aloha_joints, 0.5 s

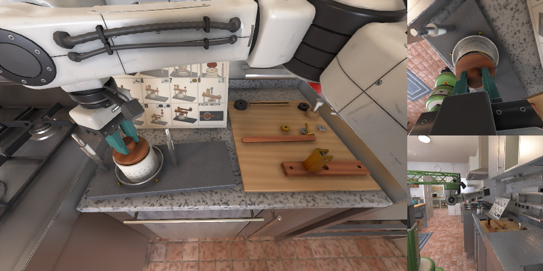R joints 11 100 -88 104 101 -89 36, 780 300 137, 0 0 -100, 83 -55 0, 28. Torso joints 359. Base. Head -14 48. Camera 519 176 410, 65 -16 -74, -24 -97 0
[0.195, 1.750, -1.538, 1.814, 1.756, -1.559, 0.635, 0.30, 0.359, 0.000, 0.000, 0.000, -0.245, 0.836]

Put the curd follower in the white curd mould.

[0.197, 1.709, -1.572, 1.828, 1.708, -1.535, 0.644, 0.19, 0.359, 0.000, 0.000, 0.000, -0.246, 0.837]
